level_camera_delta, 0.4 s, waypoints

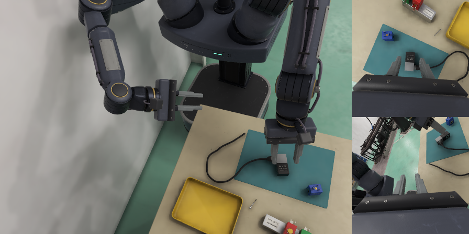R -53 649 417, 88 46 14, -15 55 -82, 24. L 168 730 261, -3 91 -41, -100 -1 4, 46. Camera 1648, -15 86 49, 98 18 0

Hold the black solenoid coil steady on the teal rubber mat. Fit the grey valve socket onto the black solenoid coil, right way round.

R500500500500500500500 L501444518500500500500
